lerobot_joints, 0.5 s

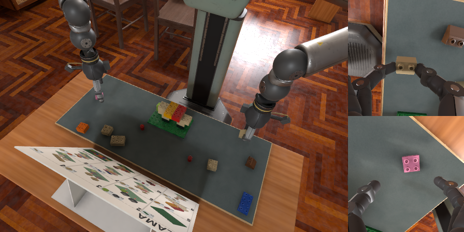R joints 104 43 -126 102 -62 5 -73, 518 -271 62, 1 1 -100, -77 -64 -1, 86, tips 0 -51 145, 23 103 129, 0 52 147, -23 100 132. L joints 102 59 -121 118 -68 -4 -29, 436 313 64, 0 0 -100, 100 8 0, 25, tips 0 22 144, 23 -95 136, 0 -21 146, -23 -95 136. Torso joints 674. Base. Camera 922 233 688, -55 -23 -80, -45 89 5
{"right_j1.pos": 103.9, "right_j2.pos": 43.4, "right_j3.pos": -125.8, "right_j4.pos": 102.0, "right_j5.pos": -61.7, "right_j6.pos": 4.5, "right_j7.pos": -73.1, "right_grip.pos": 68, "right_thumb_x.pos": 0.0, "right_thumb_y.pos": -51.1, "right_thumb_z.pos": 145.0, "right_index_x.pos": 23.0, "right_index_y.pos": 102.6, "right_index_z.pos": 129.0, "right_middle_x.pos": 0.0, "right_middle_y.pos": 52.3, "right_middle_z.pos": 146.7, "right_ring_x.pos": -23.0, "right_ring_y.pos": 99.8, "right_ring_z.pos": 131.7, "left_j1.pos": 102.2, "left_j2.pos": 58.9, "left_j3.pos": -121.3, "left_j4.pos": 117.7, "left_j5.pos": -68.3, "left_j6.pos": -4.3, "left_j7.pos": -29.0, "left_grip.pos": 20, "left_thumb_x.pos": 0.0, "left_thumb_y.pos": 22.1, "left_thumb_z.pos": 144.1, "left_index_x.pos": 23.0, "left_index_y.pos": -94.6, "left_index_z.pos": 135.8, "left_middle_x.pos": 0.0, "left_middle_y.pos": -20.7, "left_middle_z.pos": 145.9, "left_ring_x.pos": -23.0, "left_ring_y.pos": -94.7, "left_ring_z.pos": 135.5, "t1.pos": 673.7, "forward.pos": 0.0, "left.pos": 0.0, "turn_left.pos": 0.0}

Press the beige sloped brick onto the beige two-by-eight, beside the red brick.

{"right_j1.pos": 103.1, "right_j2.pos": 45.5, "right_j3.pos": -126.1, "right_j4.pos": 100.3, "right_j5.pos": -61.9, "right_j6.pos": 4.1, "right_j7.pos": -79.7, "right_grip.pos": 53, "right_thumb_x.pos": 0.0, "right_thumb_y.pos": -40.9, "right_thumb_z.pos": 138.2, "right_index_x.pos": 23.0, "right_index_y.pos": 101.8, "right_index_z.pos": 129.9, "right_middle_x.pos": 0.0, "right_middle_y.pos": 42.6, "right_middle_z.pos": 144.7, "right_ring_x.pos": -23.0, "right_ring_y.pos": 102.9, "right_ring_z.pos": 128.8, "left_j1.pos": 100.7, "left_j2.pos": 51.9, "left_j3.pos": -113.8, "left_j4.pos": 118.2, "left_j5.pos": -73.0, "left_j6.pos": -1.7, "left_j7.pos": 23.8, "left_grip.pos": 8, "left_thumb_x.pos": 0.0, "left_thumb_y.pos": 0.4, "left_thumb_z.pos": 135.2, "left_index_x.pos": 23.0, "left_index_y.pos": -80.7, "left_index_z.pos": 144.0, "left_middle_x.pos": 0.0, "left_middle_y.pos": 13.3, "left_middle_z.pos": 130.0, "left_ring_x.pos": -23.0, "left_ring_y.pos": -80.9, "left_ring_z.pos": 143.7, "t1.pos": 674.0, "forward.pos": 0.0, "left.pos": -0.2, "turn_left.pos": 0.0}
